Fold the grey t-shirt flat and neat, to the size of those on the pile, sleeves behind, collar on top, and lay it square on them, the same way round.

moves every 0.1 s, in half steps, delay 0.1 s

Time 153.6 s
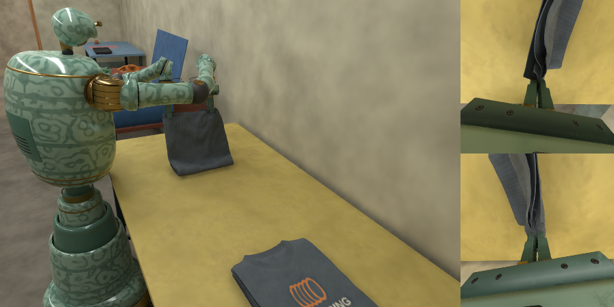C526 R481627609513598483456521587006e471585547 L435627587510598482544480413005e369600625

R496482500 L496482498
R496488500502500500500 L496488498
R498494500 L498494500
hold
hold
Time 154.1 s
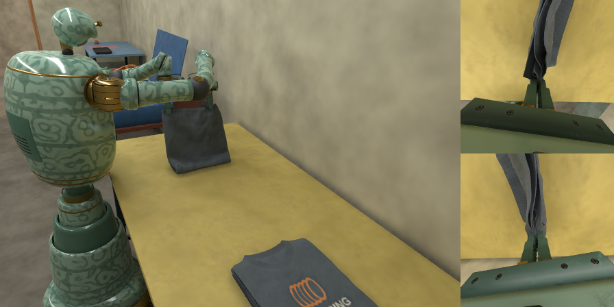C526 R480624610514598484456521587006e471583547 L435623587510598482545479413005e369597626

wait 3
R498494498e502484496 L498494498
R498482498e498468496 L498484498e494460512
R500468498e494458498 L498470498e490426518
R498456498e490450498 L498458500e488414514
R496450498e490446498 L498452500e488414508
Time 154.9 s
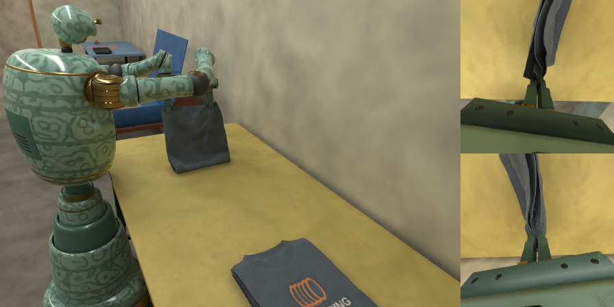C526 R480619609514598484456521587006e470574546 L435619587510598482544480413005e368584628

R498450500502500498500e490448498 L498450500e490422502
R500454500e490454500 L498454500e492434498
R500460500e490460502 L500460498e492444496
R500462498e490462502 L500462500e494448494
R498458498e490456502 L500458500e494444494
